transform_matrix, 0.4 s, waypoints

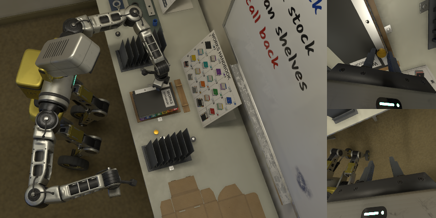R 355 -414 247, 0 0 -100, 34 -94 0, 44. L 474 174 73, 0 0 -100, 21 98 0, 34. Base. Camera 501 -643 1916, 1 35 -94, 99 15 6
right matrix: 0.942 0.336 -0.002 0.355 0.336 -0.942 -0.001 -0.414 -0.002 0.000 -1.000 0.247; gripper: 0.044
left matrix: -0.979 0.205 0.003 0.474 0.205 0.979 -0.002 0.174 -0.003 -0.002 -1.000 0.073; gripper: 0.034
base: 0.000 0.000 0.000

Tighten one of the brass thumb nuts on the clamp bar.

right matrix: 0.942 0.336 -0.002 0.355 0.336 -0.942 -0.001 -0.414 -0.002 0.000 -1.000 0.246
left matrix: -0.759 -0.651 0.005 0.473 -0.651 0.759 0.000 0.175 -0.004 -0.003 -1.000 0.072
